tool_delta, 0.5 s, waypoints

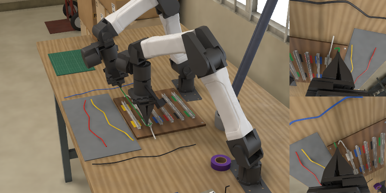R -113 803 1642, 21 97 9, 97 -22 13, 0. L -14 808 1368, -1 100 2, -96 -1 -29, 0. Camera 862, -1 46 89, 100 2 0

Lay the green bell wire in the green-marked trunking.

R546633541480504513500 L474357501501507498500
